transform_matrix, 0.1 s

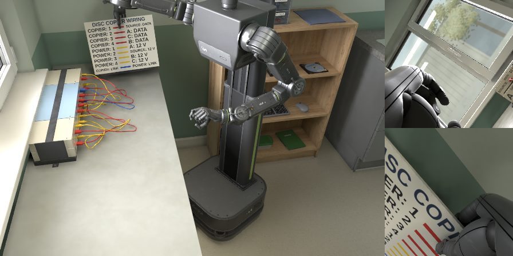R 200 -651 1081, 13 35 -93, -32 -87 -37, 0, tips 14 34 104, 17 44 106, 3 42 105, -10 41 101, -23 40 91. L 338 105 934, 83 -27 -49, -37 40 -84, 13, tips 14 -21 90, 14 -57 92, 5 -36 62, -8 -34 56, -18 -33 50. Base. Camera 1077 945 1783, -52 -59 -62, -75 66 1
right matrix: 0.938 -0.319 0.134 0.200 -0.346 -0.872 0.346 -0.651 0.006 -0.371 -0.928 1.081; gripper: 0.000; thumb: 0.014 0.034 0.104; index: 0.017 0.044 0.106; middle: 0.003 0.042 0.105; ring: -0.010 0.041 0.101; little: -0.023 0.040 0.091
left matrix: -0.425 -0.369 0.826 0.338 -0.874 0.403 -0.270 0.105 -0.234 -0.837 -0.494 0.934; gripper: 0.013; thumb: 0.014 -0.021 0.090; index: 0.014 -0.057 0.092; middle: 0.005 -0.036 0.062; ring: -0.008 -0.034 0.056; little: -0.018 -0.033 0.050
base: 0.000 0.000 0.000

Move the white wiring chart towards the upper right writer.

right matrix: 0.982 -0.175 0.075 0.186 -0.191 -0.910 0.368 -0.630 0.004 -0.376 -0.927 1.082; thumb: 0.019 0.075 0.075; index: 0.016 0.018 0.090; middle: 0.004 0.030 0.098; ring: -0.010 0.039 0.100
left thumb: 0.014 -0.021 0.091; index: 0.014 -0.057 0.091
